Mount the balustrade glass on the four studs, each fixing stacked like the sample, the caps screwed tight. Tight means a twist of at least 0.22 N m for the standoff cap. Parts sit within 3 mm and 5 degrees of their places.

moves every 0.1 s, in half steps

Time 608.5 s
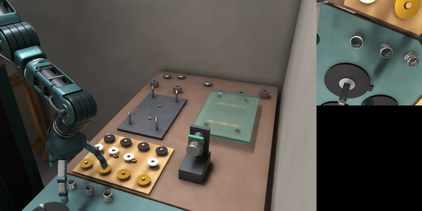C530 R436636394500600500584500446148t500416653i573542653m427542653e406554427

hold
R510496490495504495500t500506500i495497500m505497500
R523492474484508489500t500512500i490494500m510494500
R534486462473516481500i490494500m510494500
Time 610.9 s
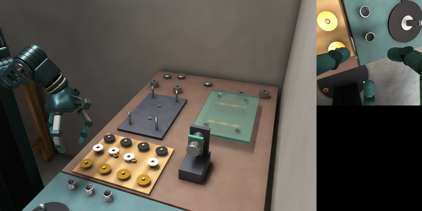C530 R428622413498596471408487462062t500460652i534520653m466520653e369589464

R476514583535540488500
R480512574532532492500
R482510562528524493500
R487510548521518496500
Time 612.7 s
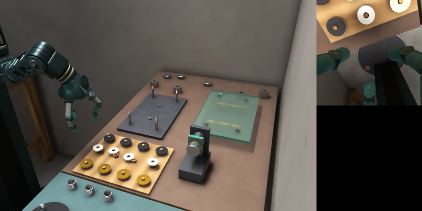C530 R431626448500600500405500470063t500460652i534520653m466520653e361591476

B500500565
B500500571
R502500502 B500500574
B500500577
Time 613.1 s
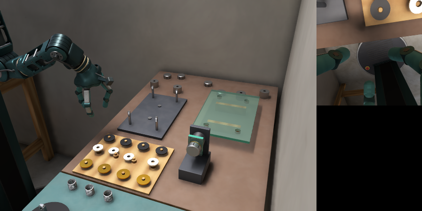C530 R438626470500600500413500450063t500460652i534520653m466520653e363591481

B500500579
B500500579
B500500578
B500500576
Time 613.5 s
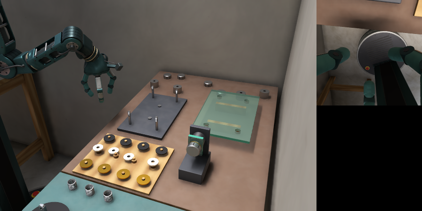C530 R439626494500600500428500431063t500460652i534520653m466520653e364591487

B500500573
B500500568
B500500562
B500500555
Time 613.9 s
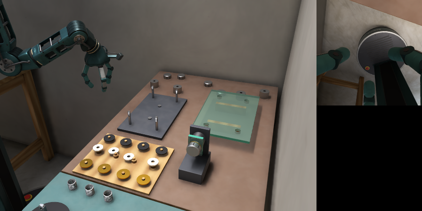C530 R435626514501600500443500417063t500460652i534520653m466520653e363591492

R500498498 B500500547
B500500538
R500500498 B500500529
B500500520
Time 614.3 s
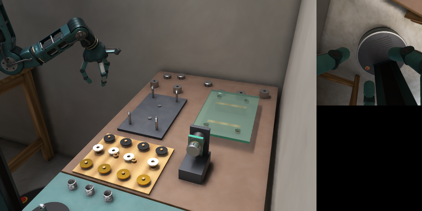C530 R432626524501600500453500412063t500460652i534520653m466520653e363591495

R500500498500500502500 B500500510
R500500498 B503500502
B510500499
B520500499
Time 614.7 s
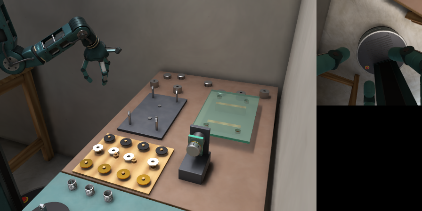C530 R434626526500600500454500411063t500460652i534520653m466520653e365590496

B531500499
B540500499
B548500499
B554500499
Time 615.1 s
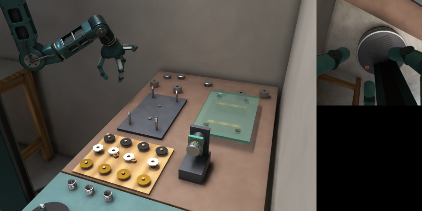C530 R452626533500600500454500411063t500460652i534520653m466520653e380590503

B559500500
B563500500
B566500499
B567500499
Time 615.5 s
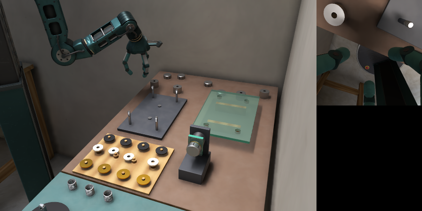C530 R478626543500600500453500412063t500460652i534520653m466520653e406590513

B566500499
B564500499
B560500499
B555500500
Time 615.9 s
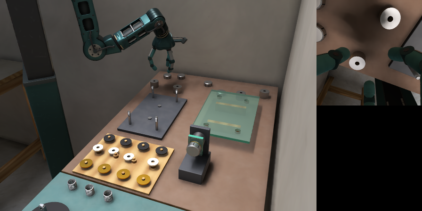C530 R504626554500600500453500412063t500460652i534520653m466520653e432590524

B548500500
B540500500
B531500500
B522500500
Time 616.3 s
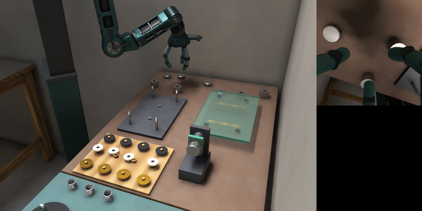C530 R520626560499600500453499412063t500460652i534520653m466520653e449590530

B512500500
B504500497
B500500490
B499500479
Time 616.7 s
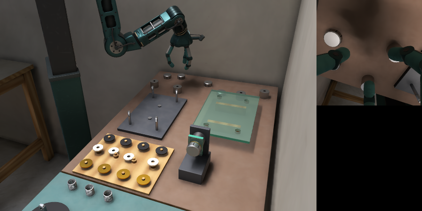C530 R521626558500600500451500413063t500460652i534520653m466520653e452590531

B500500467
B500500456
R504502499 B500500447
B500500439
